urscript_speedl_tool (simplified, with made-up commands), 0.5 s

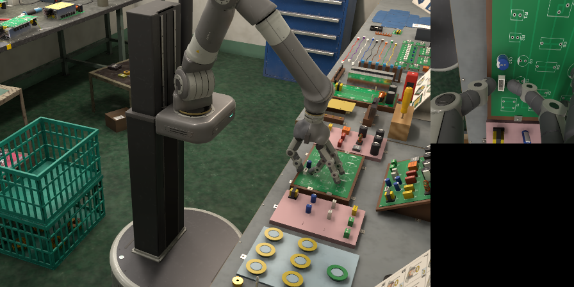R 327 836 1342, 0 100 0, 91 0 -42, 16, tips 0 -22 176, 30 108 170, 0 18 178, -30 107 170. Base. Camera 881, 2 49 87, 100 -3 0

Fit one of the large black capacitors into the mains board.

speedl(in_tool([0.074, 0.055, -0.072, 0.00, -0.01, 0.69]), a=5)
rq_move(227)
set_thumb([0.000, 0.003, 0.000])
set_index([0.000, 0.016, -0.013])
set_middle([0.000, -0.002, 0.000])
set_ring([0.000, 0.022, -0.016])
set_base([0.000, 0.000, 0.000])
